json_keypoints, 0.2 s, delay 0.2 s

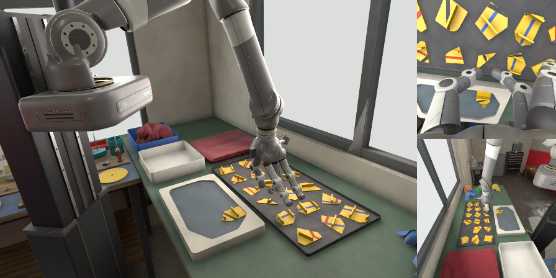R 488 205 82, 0 -1 -100, 66 -75 0, 20, tips 0 -23 176, 30 118 163, 0 21 179, -30 124 157. Base. Camera 470 -570 560, -20 91 -36, 98 18 -8
{"arm": {"points": [488.8, 205.9, 202.4, 475.1, 220.3, 82.4, 501.8, 190.0, 82.5], "thumb": [0.0, -22.7, 176.0], "index": [30.3, 117.8, 162.9], "middle": [0.0, 20.9, 178.5], "ring": [-30.3, 124.4, 157.3]}, "base": [0.0, 0.0, 0.000]}

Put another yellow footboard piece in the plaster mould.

{"arm": {"points": [498.4, 214.3, 188.0, 483.7, 227.0, 67.9, 513.8, 201.2, 68.0], "thumb": [0.0, -22.0, 175.6], "index": [30.3, 124.4, 156.5], "middle": [0.0, 20.8, 178.6], "ring": [-30.3, 124.1, 158.1]}, "base": [0.1, 0.0, 0.000]}
